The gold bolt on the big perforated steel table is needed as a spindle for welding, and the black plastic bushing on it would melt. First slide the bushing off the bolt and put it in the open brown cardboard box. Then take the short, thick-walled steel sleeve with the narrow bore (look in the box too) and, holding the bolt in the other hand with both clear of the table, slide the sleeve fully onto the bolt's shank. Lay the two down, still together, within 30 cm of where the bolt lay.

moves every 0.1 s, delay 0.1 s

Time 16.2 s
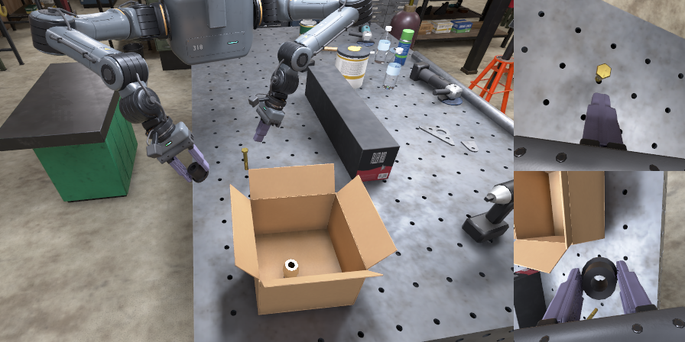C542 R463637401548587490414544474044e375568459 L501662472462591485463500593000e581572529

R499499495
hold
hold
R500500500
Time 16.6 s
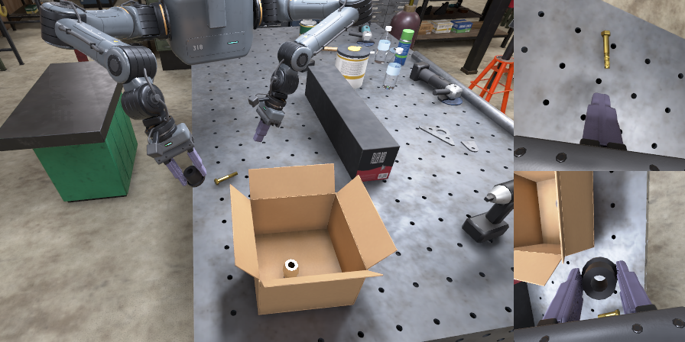C542 R462635397541591488411536473044e382564458 L501662472462591485463500593000e581572529

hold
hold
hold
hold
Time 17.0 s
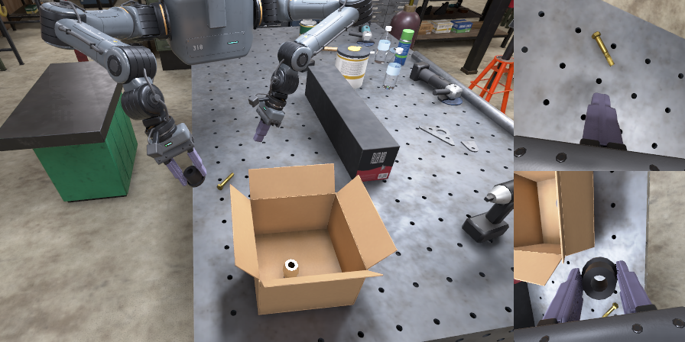C542 R462635397541591488411537473044e381565458 L502662472462591485463500593000e581572529

B502495492
B505486477
B509476459
B512468446
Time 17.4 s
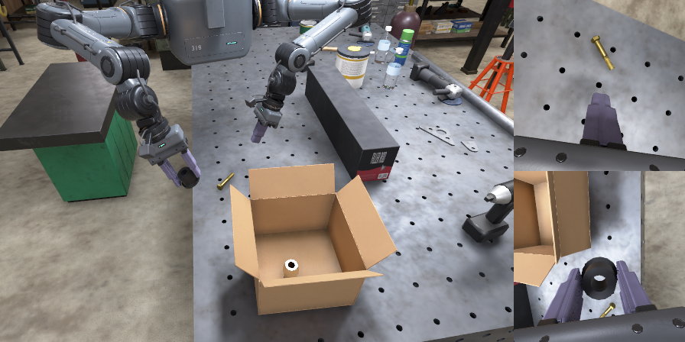C542 R456636395540591487410537476044e376565459 L497662469462591486465500594000e577572524

R499499499 B513464440
B512465442
B511470450
B508479464
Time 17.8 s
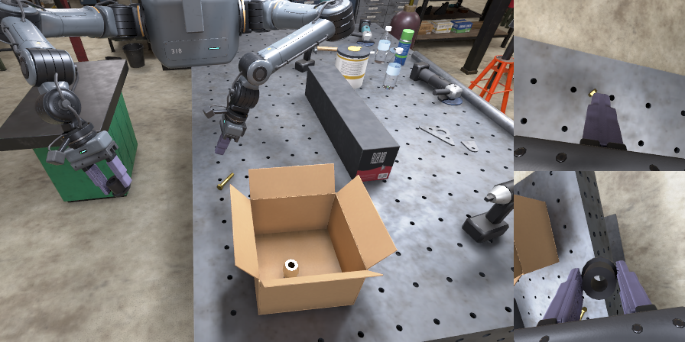C542 R413635387538590480407537491044e346565464 L466662453460591493482500598000e555572493

B504490482
hold
hold
hold
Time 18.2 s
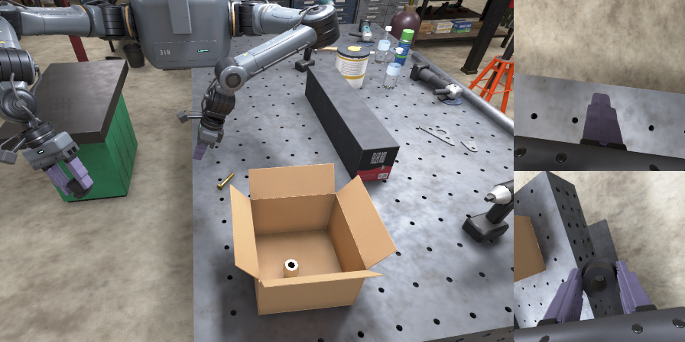C542 R395635386536590478407537498044e334565468 L453662449459591496489500599000e545572482

hold
hold
L501502500501498499540
L503504500502495497540
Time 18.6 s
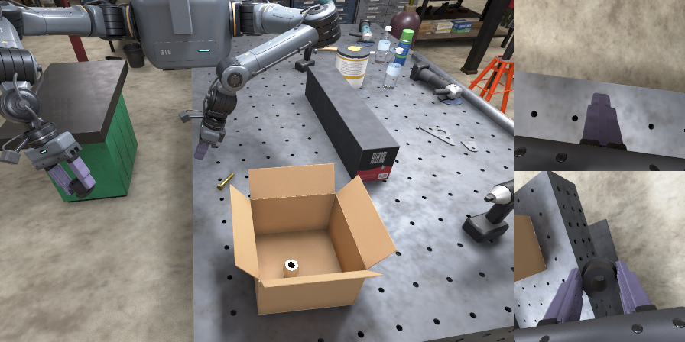C542 R396635386536591478407537498044e335565468 L454662449459591495489500599000e546572483

L505507501504491494540
L507509501506488492540
L507511501507487491533
L508511501507487490500
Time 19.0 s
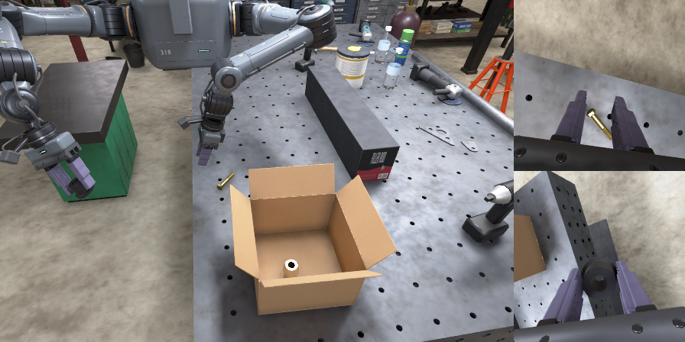C542 R396635386536591478407537498044e335565468 L457665449469595497474495596041e542572480

L508511502507487490500
L508511502506486490500
L508511503506486490500
L508511502507486490500
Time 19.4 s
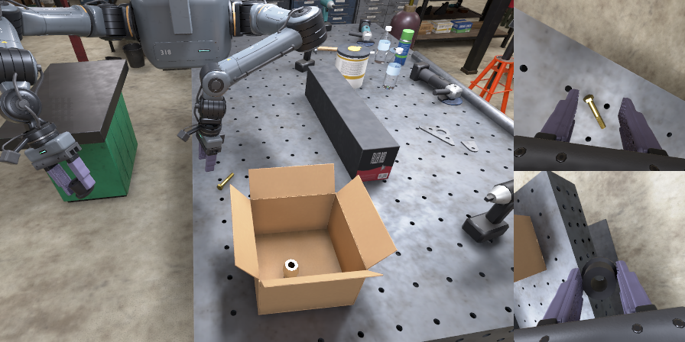C542 R396635386536591478407537498044e335565467 L460670450484599501453491588052e534572476

L507511502507486490500
L507510502507487490500
L507510503507487491500
L507510503506486491500
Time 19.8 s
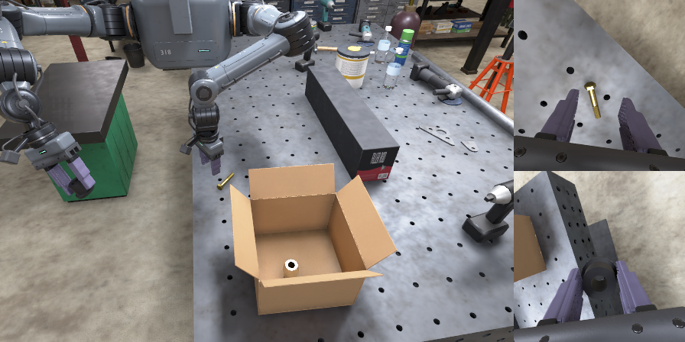C542 R396635386536591478407537498044e335565467 L463675451498599510435491575052e526574472

L508510503506486490500
L507510502507486490500e478506493
L506510503507487491500e477501494
L506508503506488492500e479498496
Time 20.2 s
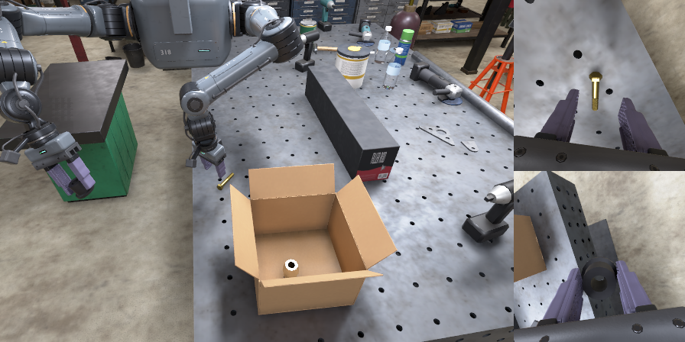C542 R396635386536591478407537498044e335564467 L466680452509597521419495559052e518577470

L505506502504491493500e485499497
L503504501503494495500
hold
hold
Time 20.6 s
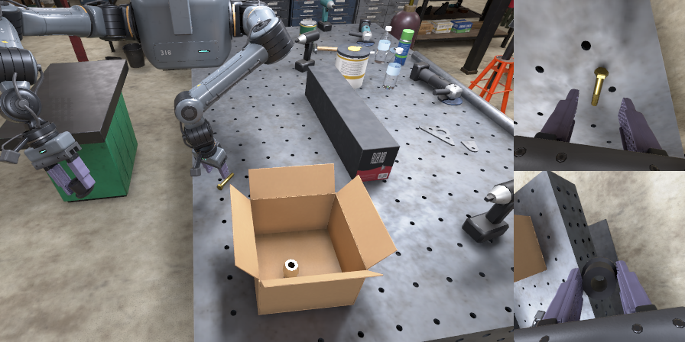C542 R396635386536590478407537498044e335565468 L468682452515595528412500548052e511577468

L501500500500500500500
L500500500
L500501500500500500483
L499504499498500501500
L499509498496500502500
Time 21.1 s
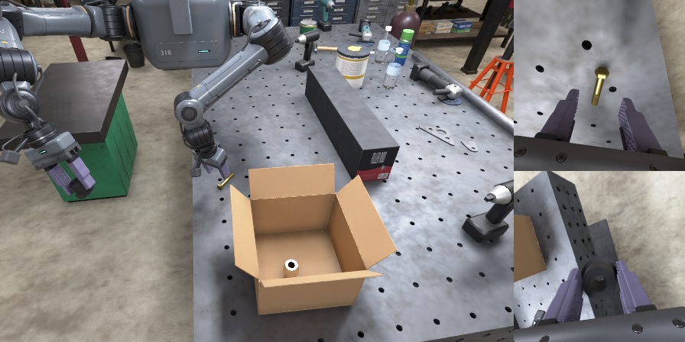C542 R396635386536590478407537498044e335565468 L468682453515595528412500548052e510577468

L498517496493500504500
L497524495490501506500
L497525496490501505500
L498524497493500504500
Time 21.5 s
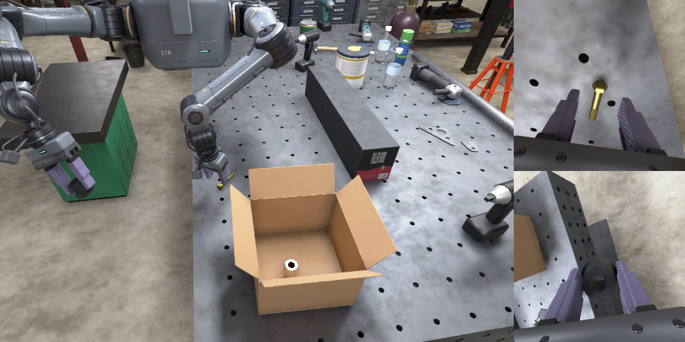C542 R396635386536590478407537498044e335565468 L468689451510598518412500548044e515581469

L499521498496500502500
L501517500
L500512501
L500508501
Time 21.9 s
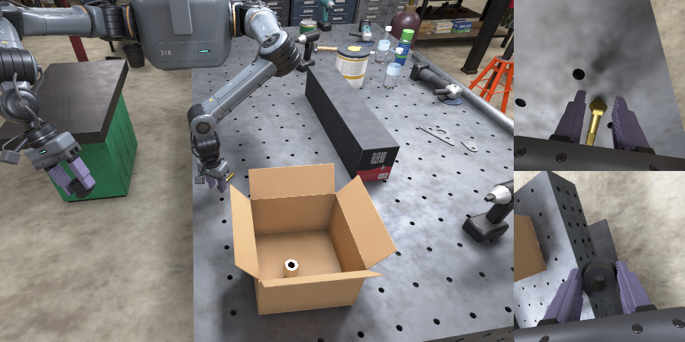C542 R396635386536591478407537498044e335565468 L467699450507599511413500549035e517587469

L500504500
hold
hold
L501500501500500500465
hold
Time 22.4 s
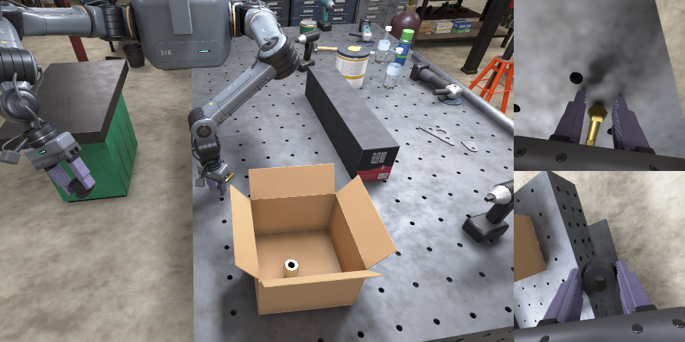C542 R396635386536590478407537498044e335565468 L467701451507599511413500549035e516588469

L500500500
hold
hold
hold
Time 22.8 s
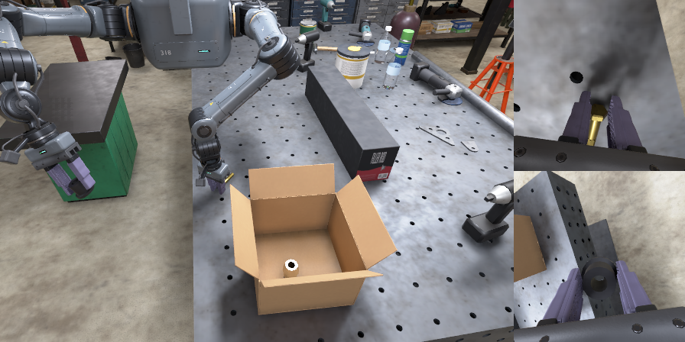C542 R396635386536590478407537498044e335565468 L467701451507599511413500549024e516588469

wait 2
R498498495500500503500 L500495500
R496496490500500506500 L500488500500499500500
R493493484499500508500 L499477499500497500500
R491491479499501511500 L497468499501495500500
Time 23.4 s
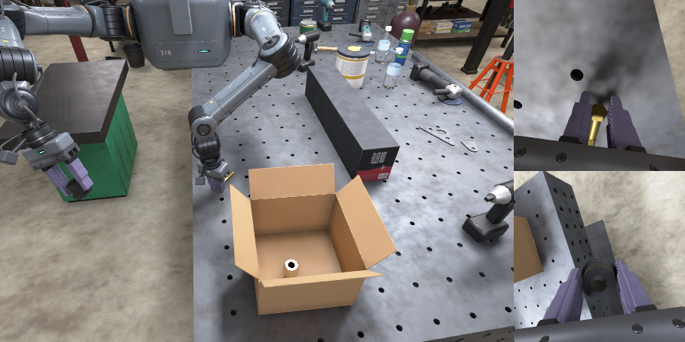C542 R395635384532592478406533498044e338563466 L467699451506599511412500548023e517587469

R490490477499501512500 L495467499501490500500
R490490477499500513500 L493469500501486500500
R489491477499501513500 L491474501501484500500
R490490478499501512500 L491476500501484500500
